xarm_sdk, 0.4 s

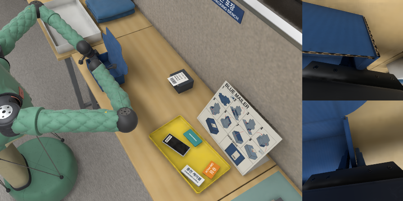R 679 -43 25, 45 -11 -89, 4 -99 14, 19. L 667 201 21, 42 13 -90, -2 99 13, 17. Base. Camera 285 -1200 1421, 30 53 -79, 87 -49 1
right.set_servo_cartesian([678.7, -42.9, 24.6, 170.9, -26.0, 6.4])
right.set_gripper_position(149)
left.set_servo_cartesian([666.9, 201.5, 21.2, 171.8, 24.7, 177.9])
left.set_gripper_position(135)
base.move(0.0, 0.0, 0.0)

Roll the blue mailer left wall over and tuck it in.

right.set_servo_cartesian([682.4, -43.8, 26.5, 170.3, -26.9, 6.2])
right.set_gripper_position(226)
left.set_servo_cartesian([674.0, 202.7, 22.7, 169.7, 26.7, 176.5])
left.set_gripper_position(227)
